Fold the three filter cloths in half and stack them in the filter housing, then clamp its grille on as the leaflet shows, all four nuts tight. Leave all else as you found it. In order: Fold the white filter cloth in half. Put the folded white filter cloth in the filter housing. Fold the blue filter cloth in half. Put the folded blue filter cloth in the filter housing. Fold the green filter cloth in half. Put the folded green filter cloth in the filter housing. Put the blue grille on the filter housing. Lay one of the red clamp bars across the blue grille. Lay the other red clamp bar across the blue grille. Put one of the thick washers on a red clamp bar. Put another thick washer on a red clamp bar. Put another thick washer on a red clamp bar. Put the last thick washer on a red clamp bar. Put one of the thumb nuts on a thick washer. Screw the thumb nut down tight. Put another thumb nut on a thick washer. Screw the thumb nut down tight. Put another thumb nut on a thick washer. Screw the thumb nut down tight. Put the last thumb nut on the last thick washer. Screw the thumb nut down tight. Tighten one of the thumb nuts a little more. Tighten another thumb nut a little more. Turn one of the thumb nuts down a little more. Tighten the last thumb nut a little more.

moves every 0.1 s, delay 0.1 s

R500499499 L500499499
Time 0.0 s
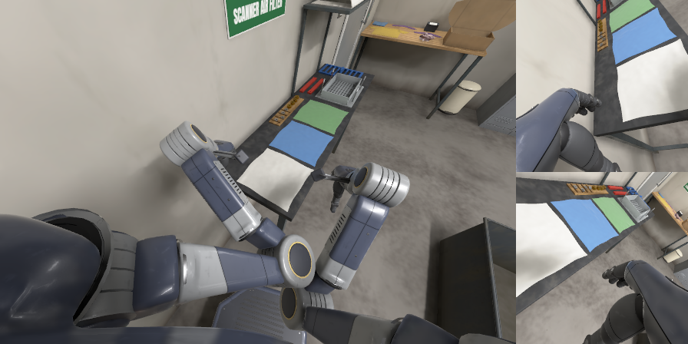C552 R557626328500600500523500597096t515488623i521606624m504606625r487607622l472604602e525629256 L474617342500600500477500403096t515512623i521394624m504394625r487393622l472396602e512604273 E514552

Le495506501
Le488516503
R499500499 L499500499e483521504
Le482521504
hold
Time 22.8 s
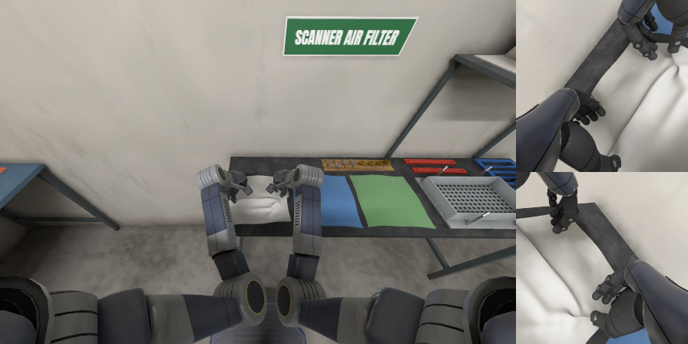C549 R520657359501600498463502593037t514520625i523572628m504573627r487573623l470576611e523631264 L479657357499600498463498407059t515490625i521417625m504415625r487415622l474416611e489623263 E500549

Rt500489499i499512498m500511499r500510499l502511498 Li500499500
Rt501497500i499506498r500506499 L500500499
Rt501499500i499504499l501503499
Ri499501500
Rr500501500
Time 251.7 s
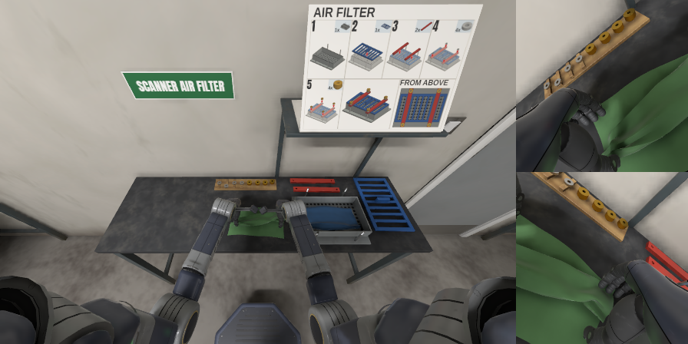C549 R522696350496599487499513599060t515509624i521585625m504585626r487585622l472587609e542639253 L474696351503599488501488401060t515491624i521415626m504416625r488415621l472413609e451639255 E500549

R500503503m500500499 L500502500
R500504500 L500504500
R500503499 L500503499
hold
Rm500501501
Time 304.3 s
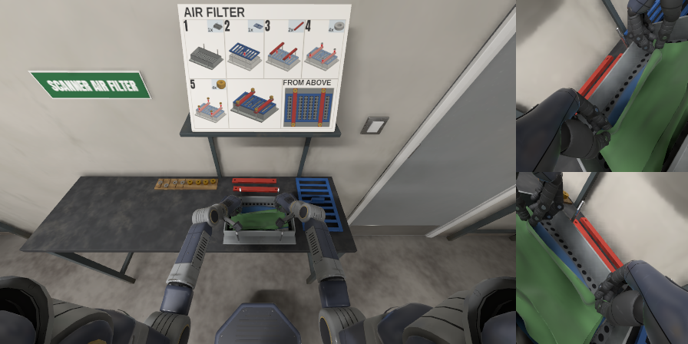C549 R523690357492598515455483588001t514550622i521563626m504568624r487561622l472563609e547639251 L475690353507599515456517412001t514457623i522446626m504435624r488446622l472444609e448640247 E500549

hold
hold
R500501499500501500500 L500501499501499499500
R500502499501501501500 L500503500
R500503499502501501500 L500504500502499499500
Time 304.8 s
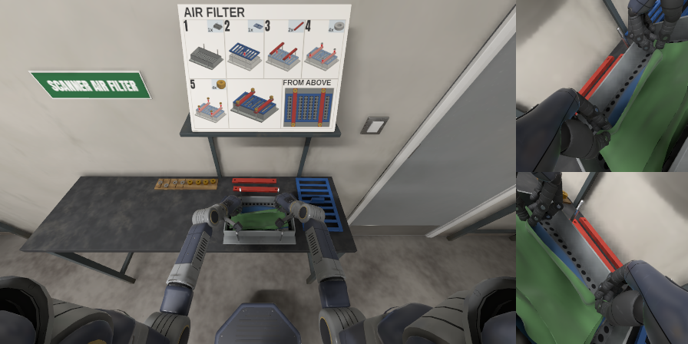C549 R523691358491598516456482588001t514550622i521563626m504568624r487561622l472563609e547639251 L475691354508598516457518412001t514457623i522446626m504435624r488446622l472444609e448640247 E500549

R501503499501502500500 L500503500502498499500
R500502498501502500500 L499503500
R500502498 L500503500501499500500
R500501499501501501500
hold
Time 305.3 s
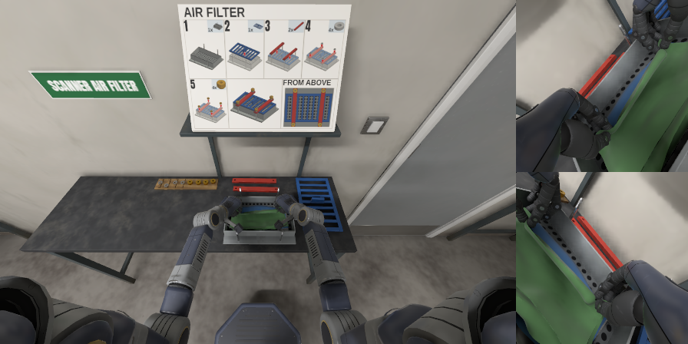C549 R523692358491598518458480588001t514550622i521563626m504568624r487561622l472563609e547639250 L475693355509598519459521411001t514457623i522446626m504435624r488446622l472444609e448640246 E500549

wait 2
Rt502506497i500491497r500501500l500501500 Lt502490496i498511496r500499500l500499500
Rt501494500i500497498m500500501r500504500l500504500 L499499500t501501499i499501498m500499500r500494500l500494500
Rt501481502i500503499r500507500l500507500 L499499501t501512501i499488500m500498501r500489500l500491500
R500499500t500477502i500506500r500507500l500506500 L500499501t501516502i500486500m500497501r500489500l499488500
Rt500482502i500507501l500504500 Lt501515502i500488500r500492500l500492500
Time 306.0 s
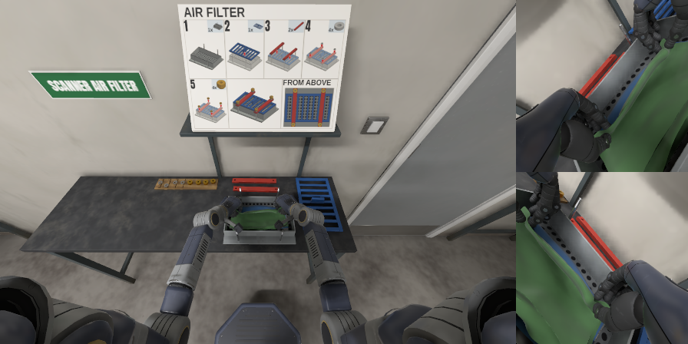C549 R523692358491598519458479589017t515534624i521565625m504568625r487567622l472569609e547640249 L475693355509598519459521411016t515467624i521437626m504434625r488436622l472435609e448640247 E500549

L500499500501500500500t500508500i500496499l501495500
Rt500497500 L500499501t500503500l501498500
R499499499501499499500
R499498500 L500498501
R500497500500500500500 L500498502t500499500
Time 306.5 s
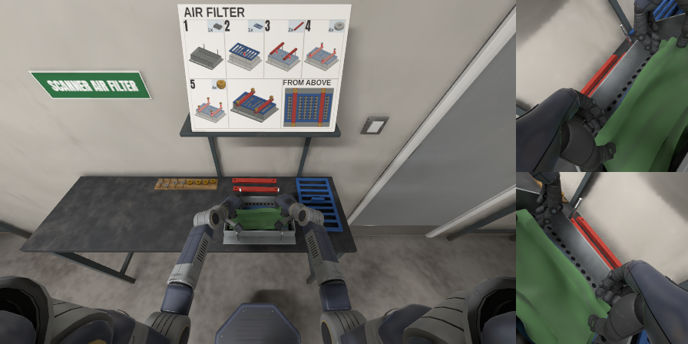C549 R523692358492598519458479588028t515525624i521568625m504568625r487569622l472571609e547640249 L475693356509598519459521411027t515474624i521433625m504432625r488432622l473430609e448640247 E500549

R501496500 L500497502
R500497500 L500497501
R500497500 L500497501
R500497500 L500497501
R500497500 L500497502
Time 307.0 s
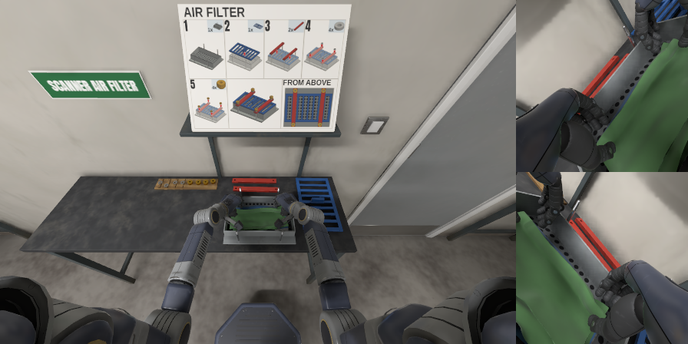C549 R523690359491598519458479588028t515525624i521568625m504568625r487569622l472571609e547639250 L475691357509598519459521411026t515473624i521433625m504432625r488432622l473430609e448640248 E500549

R500496500 L500496502
R500493500 L500494501
R500491500499500500500 L500490501499500500500
R500490499499500499500 L500489500
R500490499499500499500 L500489500499500500500
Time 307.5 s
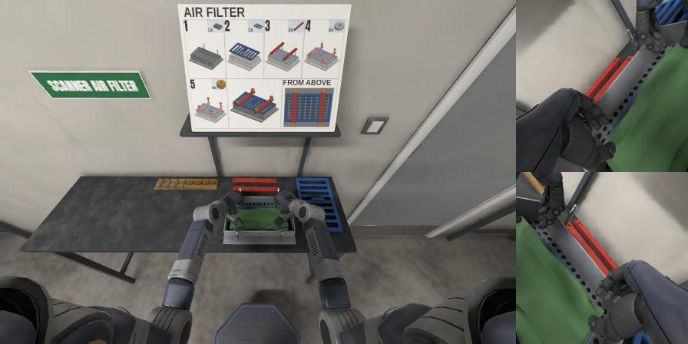C549 R523687359492598518458480589028t515525624i521568625m504568625r487569622l472571609e547639251 L475688358509598518459520411026t515473624i521433625m504432625r488432622l473430609e448639250 E500549

R499490499 L500489499499500501500
R500489500499500500500 L500489500499500501500
R500489499499500499500 L501489500
R500488499499500499500 L501488500499499500500
R499485494498502499500 L501483495497498501500
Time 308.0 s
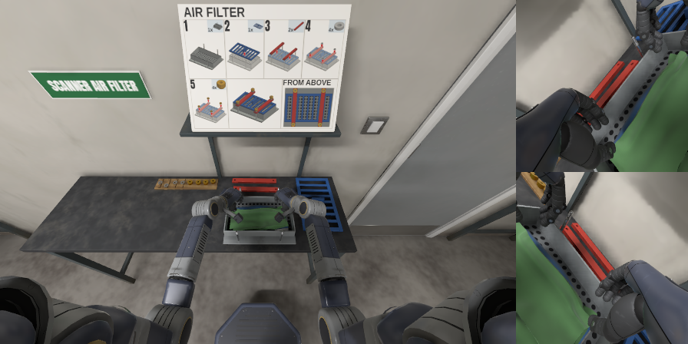C549 R523681359493598516458483589028t515525624i521568625m504568625r487569622l472571609e547639251 L475682359508598517459518410026t515473624i521433625m504432625r488432622l473430609e448639251 E500549

R500480490496503499500 L500479490496497502500
R500478488495504498500 L499477488496496502500
R500477488496504498500 L500477488496496502500
R499477488496504498500 L501477488496496502500
R499479489496503498500 L501479489496497501500
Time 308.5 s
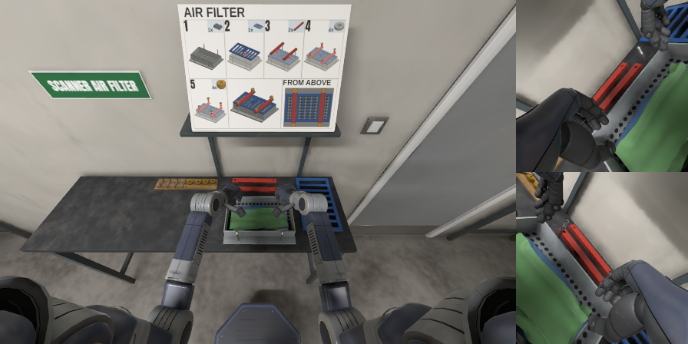C549 R523670353497600509464490593028t515525624i521568625m504568625r487569622l472571609e547639251 L475670353503599510465510407026t515473624i521433625m504432625r488432622l473430609e448639250 E500549

R500487493497502499500 L500486493497498501500
hold
R500499500
hold
hold
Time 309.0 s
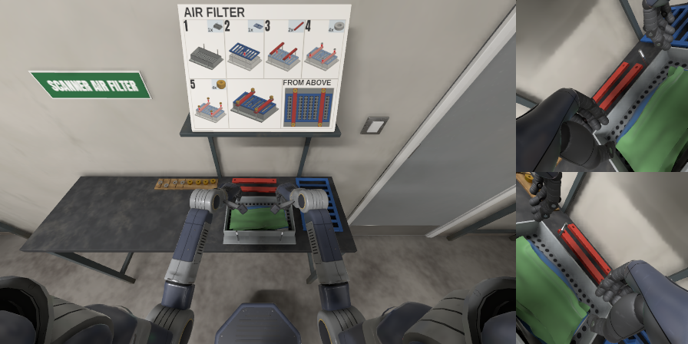C549 R523667352498600507465493594028t515525624i521568625m504568625r487569622l472571609e546639251 L475667351502600507467507406026t515473624i521433625m504432625r488432622l473430609e449639251 E500549

hold
R512501504500502500500t500492500i500508500m500508500r500508500l500508500 L493497499
R525502510499505500500 L487496498
R531503513499507500500 L484495498
R531503513499507500500 L484495498
R530503513500506500500 L484495498500501500500
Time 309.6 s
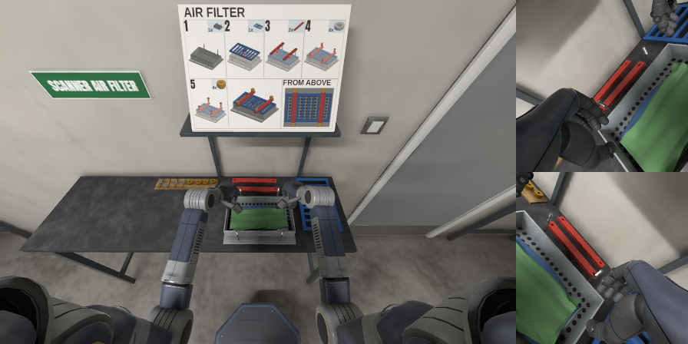C549 R532668356498600506471494596042t515518624i521576625m504576625r487576622l472578609e546639254 L470665351502600507467508406026t515473624i521433625m504432625r488432622l473430609e448639250 E500549

R530503512500506500500e494497514 L484495498
R530502512499507500500 L484495498
R529502512499507499500 L483495498
R531503512500506499500 L484495498
R529504512500506500500 L485495498
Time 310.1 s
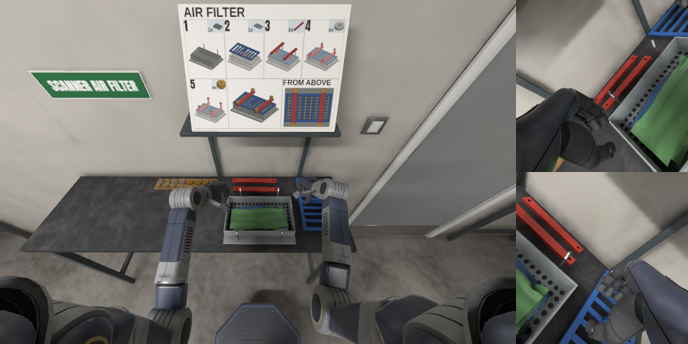C549 R548669363499600504483496599044t515517624i521576625m504576625r487577622l472579609e543637262 L461663350502600507466508406026t515473624i521433625m504432625r488432622l473430609e448639250 E500549

R522507510499505500500 L488495498
R514510507499504500500 L491496498
R511512505500503499500 L493497498499500500500
R511513505500503499500 L493498498
R510513505499503500500 L493498497
